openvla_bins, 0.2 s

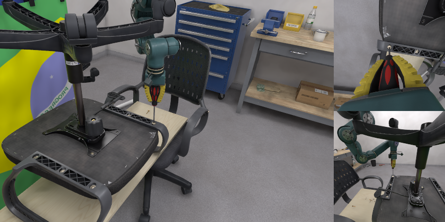R -52 -49 1041, -5 80 60, -100 -5 -1, 15. Base. Camera 1425, 7 -83 -55

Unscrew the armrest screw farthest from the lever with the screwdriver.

129 125 126 124 170 156 11 128 128 128
